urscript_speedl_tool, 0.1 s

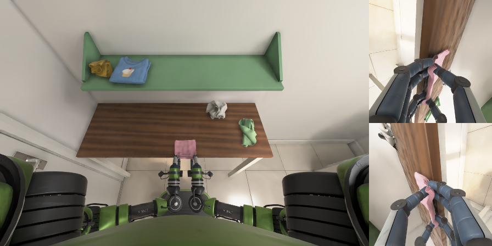R 56 795 247, -5 53 85, -7 85 -53, 0, tips 0 -8 145, 12 4 148, -12 6 147. L -45 796 247, 6 53 85, -6 -85 53, 0, tips 0 8 146, 12 -3 146, -12 -4 147. Base. Camera 1614, 0 85 52, 100 0 0

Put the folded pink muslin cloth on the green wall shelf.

speedl(in_tool([-0.013, -0.084, -0.051, -0.44, -0.02, 0.05]), a=5) # right
rq_move(255) # right
set_thumb([0.000, 0.000, 0.000]) # right
set_index([0.000, 0.000, 0.000]) # right
set_middle([0.000, 0.000, 0.000]) # right
speedl(in_tool([-0.014, 0.076, -0.058, 0.53, 0.02, -0.04]), a=5) # left
rq_move(255) # left
set_thumb([0.000, 0.000, 0.000]) # left
set_index([0.000, 0.000, 0.000]) # left
set_middle([0.000, 0.000, 0.000]) # left
set_base([0.000, 0.000, 0.00])
